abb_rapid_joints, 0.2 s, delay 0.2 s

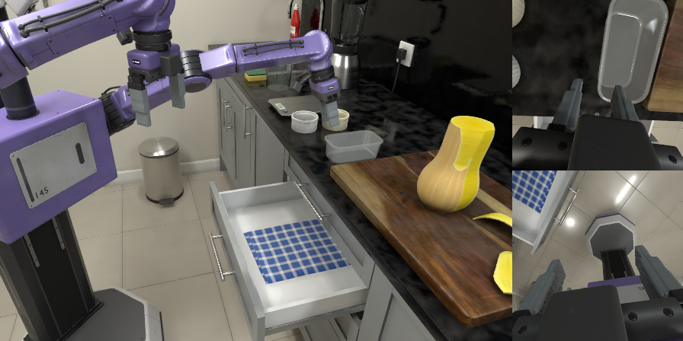R joints 146 -5 71 54 98 135 -172, 419 67 1164, 0 0 -100, 0 -100 0, 94. L joints 123 6 -62 44 82 -96 29, 631 533 1015, 27 9 -96, 67 -73 12, 40. Torso joints 609. Camera 918 -469 1454, -40 76 -52, 88 47 1
T_ROB_R: MoveAbsJ [145.8,-5.1,71.1,54.0,97.9,134.6,-172.1], vmax, fine, tool0;
T_ROB_R: g_MoveTo 94.0;
T_ROB_L: MoveAbsJ [122.8,6.1,-61.9,43.5,81.6,-95.6,28.7], vmax, fine, tool0;
T_ROB_L: g_MoveTo 39.8;
Set_torso [609.1];

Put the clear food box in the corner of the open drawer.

T_ROB_R: MoveAbsJ [145.7,-5.2,71.0,53.9,97.9,134.7,-172.2], vmax, fine, tool0;
T_ROB_L: MoveAbsJ [120.0,8.3,-61.4,39.3,81.7,-93.5,32.0], vmax, fine, tool0;
